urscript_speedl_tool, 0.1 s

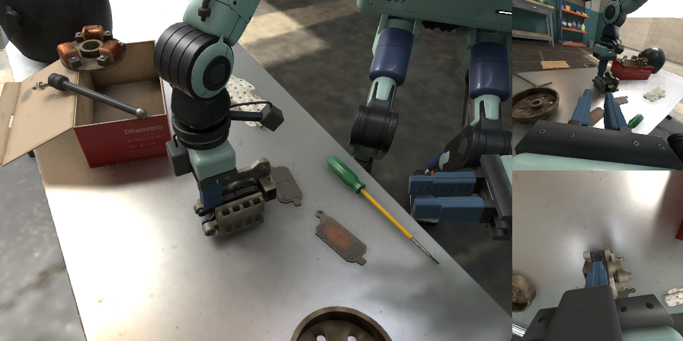R -58 464 370, 1 100 -2, -42 3 91, 0. L 211 393 317, -98 18 12, 12 0 99, 26. Camera 529, 1 74 67, 100 -1 0

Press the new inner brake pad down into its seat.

speedl(in_tool([-0.002, 0.000, -0.010, 0.00, 0.00, 0.00]), a=5) # right
rq_move(255) # right
speedl(in_tool([0.000, 0.000, 0.000, 0.00, 0.00, 0.00]), a=5) # left
rq_move(185) # left
